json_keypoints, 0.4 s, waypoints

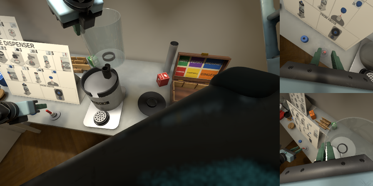R 568 -38 364, 59 19 -78, 29 -96 -1, 6. L 549 251 116, 53 -14 -84, -25 -97 0, 33. Base. Camera 154 -34 545, 49 -27 -83, -48 -88 0
{"right": {"points": [496.2, -60.9, 457.3, 563.8, -25.7, 363.7, 571.4, -50.6, 363.4]}, "left": {"points": [485.9, 268.0, 216.0, 542.7, 225.4, 115.7, 556.1, 276.4, 115.6]}, "base": [0.0, 0.0, 0.000]}

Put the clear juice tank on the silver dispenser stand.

{"right": {"points": [453.5, 25.1, 444.9, 526.9, 43.1, 351.2, 529.0, 23.1, 351.1]}, "left": {"points": [485.9, 267.8, 215.5, 542.6, 225.2, 115.1, 556.0, 276.2, 114.9]}}
